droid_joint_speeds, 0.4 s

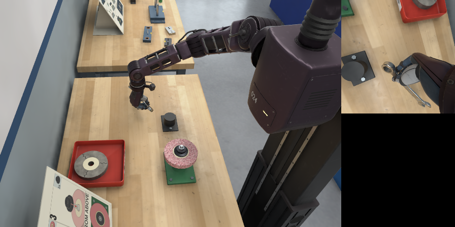R joints 14 57 -31 70 61 -70 -23, 331 -452 76, -59 -24 -77, 71 28 -64, 0, tips 12 33 105, 19 45 105, 2 46 106, -11 46 103, -23 40 92. Torso joints 927. Base. Camera 499 444 940, -21 -68 -71, -97 25 5

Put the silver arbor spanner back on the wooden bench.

[0.08, -0.12, 0.05, -0.35, -0.01, 0.02, 0.22, 1.00, 0.000, 0.000, 0.000, -0.001, -0.002, -0.002, 0.000, 0.000, 0.000, 0.000, 0.000, 0.000, 0.000, 0.003, 0.000, 0.000, 0.000, 0.000, 0.000]
